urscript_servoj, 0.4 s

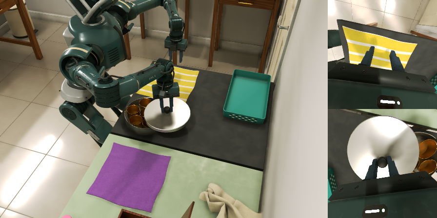R joints 114 45 -114 118 95 -82 139, 408 -200 103, 8 -14 -99, -94 -35 -2, 27. L joints 90 59 -91 127 90 -90 152, 356 212 75, 0 0 -100, 99 -11 0, 44. Torso joints 292. Base. Camera 650 -1132 1057, -19 69 -70, 97 24 -2
servoj([1.9939, 0.7812, -1.9943, 2.0628, 1.6581, -1.4398, 2.4297]) # right
rq_move(193) # right
servoj([1.5665, 1.0249, -1.5810, 2.2192, 1.5633, -1.5654, 2.6596]) # left
rq_move(152) # left
set_torso([0.292])
set_base([0.000, 0.000, 0.0000])

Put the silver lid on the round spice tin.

servoj([2.0345, 0.8187, -2.0035, 2.3275, 1.6912, -1.4507, 2.9238]) # right
rq_move(254) # right
servoj([1.5675, 1.0251, -1.5804, 2.2196, 1.5640, -1.5663, 2.6597]) # left
set_base([0.000, 0.000, 0.0003])
